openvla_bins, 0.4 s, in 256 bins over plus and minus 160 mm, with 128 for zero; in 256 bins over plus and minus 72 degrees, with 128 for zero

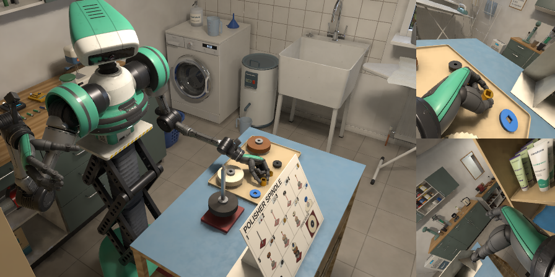R -350 61 884, 95 26 15, -4 61 -79, 96, tips 15 -12 123, 21 106 124, 4 106 125, -13 107 122, -28 104 102. L 240 176 1542, 34 90 -29, -92 25 -32, 13, tips 15 -25 124, 16 -62 125, 6 -44 72, -10 -40 63, -21 -39 57. Base. Camera 1076, -2 -81 -58

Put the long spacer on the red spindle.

128 128 128 128 128 128 255 128 128 128 128 128 128 128 128 128 128 128 128 128 128 128 121 98 100 128 130 129 0 128 128 128 128 128 128 128 128 126 128 128 126 128 128 126 128 128 128
